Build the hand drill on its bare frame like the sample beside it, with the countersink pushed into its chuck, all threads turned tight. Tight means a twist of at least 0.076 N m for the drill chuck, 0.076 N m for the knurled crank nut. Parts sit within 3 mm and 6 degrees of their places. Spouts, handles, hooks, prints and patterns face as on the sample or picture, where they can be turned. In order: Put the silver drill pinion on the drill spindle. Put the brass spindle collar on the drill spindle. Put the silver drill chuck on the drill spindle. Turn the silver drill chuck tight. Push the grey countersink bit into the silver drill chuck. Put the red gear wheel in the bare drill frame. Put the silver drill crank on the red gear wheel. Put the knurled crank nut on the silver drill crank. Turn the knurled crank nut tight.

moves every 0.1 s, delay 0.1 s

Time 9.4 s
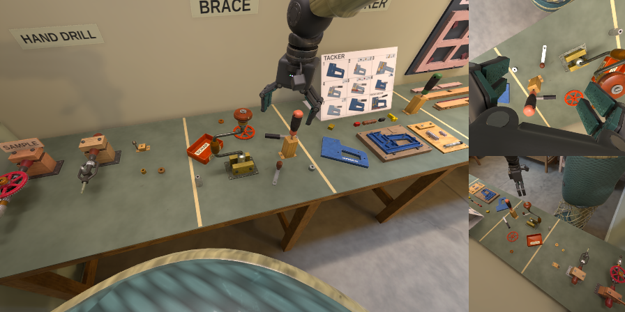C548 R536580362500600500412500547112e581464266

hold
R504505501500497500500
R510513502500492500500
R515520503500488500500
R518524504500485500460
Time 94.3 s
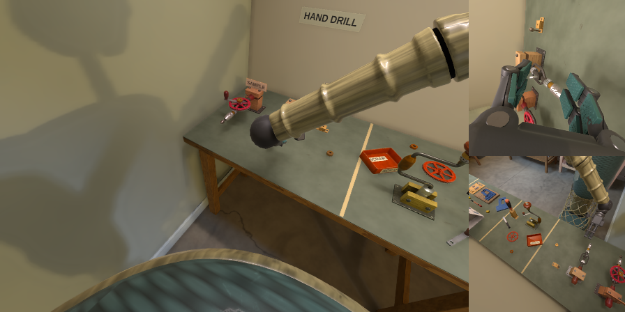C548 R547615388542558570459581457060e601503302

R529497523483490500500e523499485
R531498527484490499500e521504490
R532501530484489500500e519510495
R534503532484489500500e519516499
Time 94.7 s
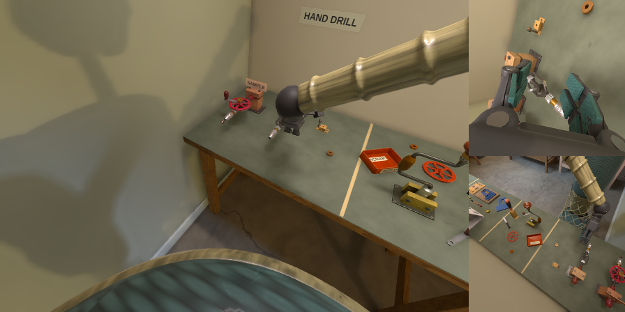C548 R559613398534574558467567433060e611502295

R534504533485489500500e519522504
R533505532485488501500e518527508
R532505531485488501500e516531510
R531505529486488502500e513534512
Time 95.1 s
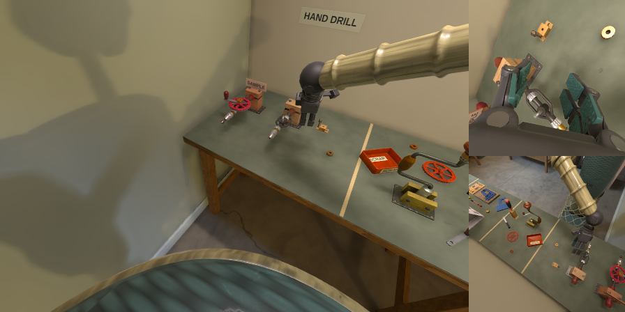C548 R574615412524587543480548414060e619512297

R529505528486488502500e509537515
R528505527486488503500
R527506525486488503500
R525507523487488504500
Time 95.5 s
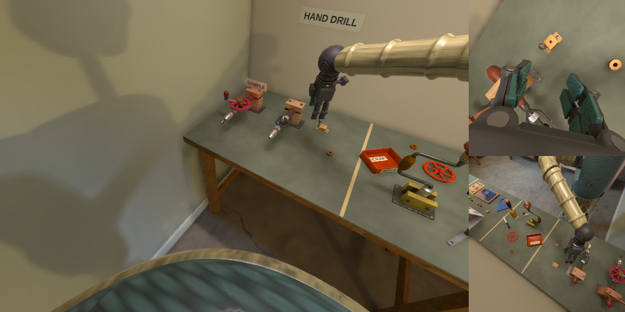C548 R588617425514596525495526404060e623528303

R522509521487488504500
R520513518488489504500
R514516513490490504500
R508516507494493503500
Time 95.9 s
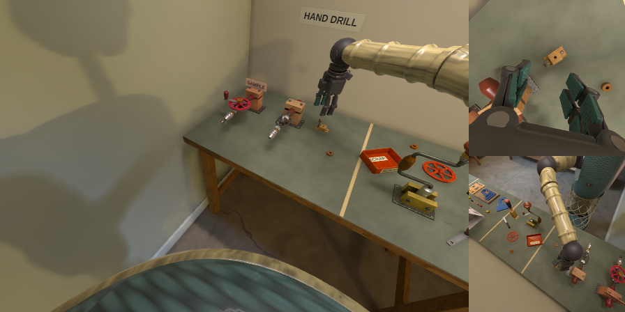C548 R598621434504600506511506401060e617543313

R503515503497496502500e495519507
R500510500e500511503
R500505500
hold
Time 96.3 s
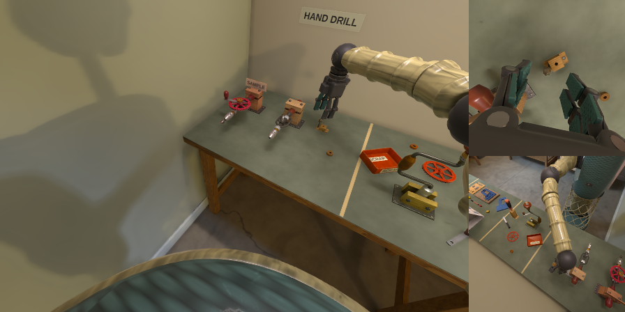C548 R600628436499600499519500402060e614553318

hold
hold
R500502500500500500478
R501511500
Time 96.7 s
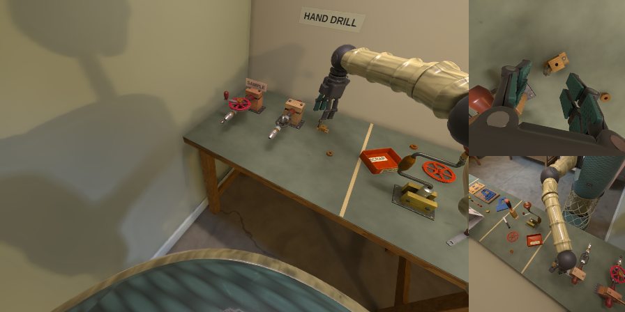C548 R601628436500600500518500402060e614553318

R501520500
R501524501
R500521500
R500512500
